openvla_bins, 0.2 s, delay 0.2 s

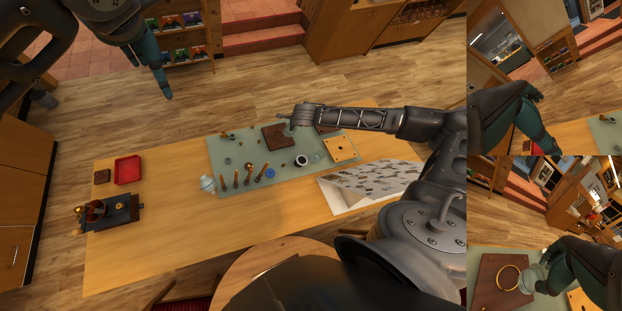R 287 -148 754, 9 43 90, 39 -85 36, 31, tips 15 24 124, 24 69 125, 6 69 125, -10 42 56. L -158 -168 323, 0 39 92, 52 79 -33, 96, tips 15 12 123, 21 -106 124, 4 -106 125, -13 -107 122. Head -31 67. Camera 796, 0 -39 -92

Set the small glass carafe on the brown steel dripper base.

124 131 140 129 126 125 42 128 128 128 128 128 128 128 128 128 128 128 128 128 128 128 128 128 128 255 128 128 128 128 128 128 128 128 128 128 128 128 128 128
